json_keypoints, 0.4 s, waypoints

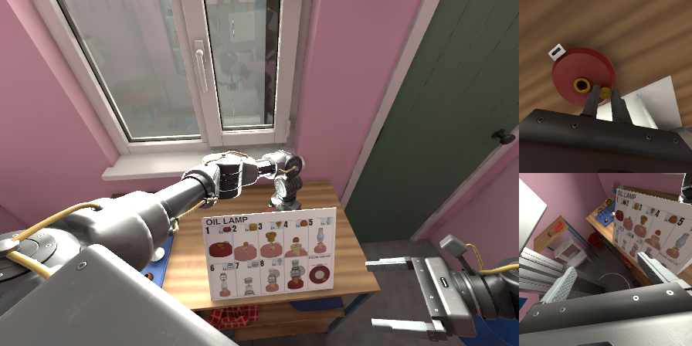R 347 -91 1137, -26 81 -53, 96 15 -24, 110. L 603 192 851, 0 0 -100, -14 -99 0, 21. Base. Camera 121 39 1575, 64 35 -68, 48 -88 0
{"right": {"points": [377.3, -188.2, 1199.8, 284.2, -100.6, 1152.3, 408.9, -81.4, 1121.1]}, "left": {"points": [603.4, 192.1, 971.1, 600.3, 171.7, 851.0, 605.9, 212.8, 851.1]}, "base": [0.0, 0.0, 0.000]}

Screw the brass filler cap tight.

{"right": {"points": [378.8, -188.1, 1199.4, 285.7, -100.4, 1152.0, 410.4, -81.2, 1120.6]}, "left": {"points": [603.5, 192.0, 966.8, 594.4, 187.3, 846.8, 612.1, 197.4, 846.8]}, "base": [0.1, 0.0, 0.000]}
